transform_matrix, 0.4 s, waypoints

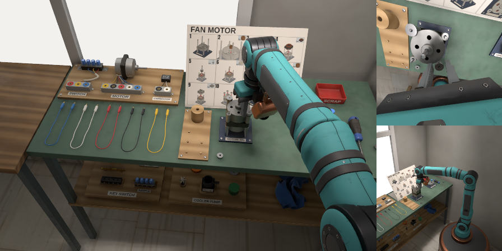R 513 339 134, 0 0 -100, 74 -67 0, 30. Camera -212 151 882, 58 33 -75, 49 -87 -1
matrix: 0.674 0.739 -0.004 0.513 0.739 -0.674 -0.002 0.339 -0.004 -0.002 -1.000 0.134; gripper: 0.030

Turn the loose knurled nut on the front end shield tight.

matrix: 0.035 0.999 -0.001 0.513 0.999 -0.035 0.002 0.340 0.002 -0.001 -1.000 0.132; gripper: 0.035
